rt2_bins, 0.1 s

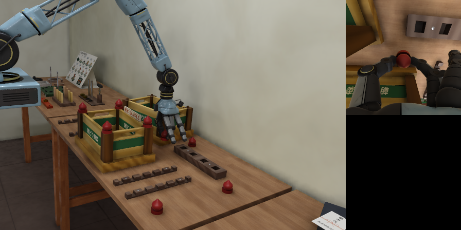R 733 -109 102, 1 -3 -100, 0 -100 3, 31, tips 0 -28 176, 30 116 164, 0 25 178, -30 115 165. Base. Camera -97 -1284 648, 57 77 -30, 82 -57 7

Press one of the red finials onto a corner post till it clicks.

0 131 133 146 127 129 128 230 128 129 128 128 128 128 128 127 128 128 127 129 128 128 128
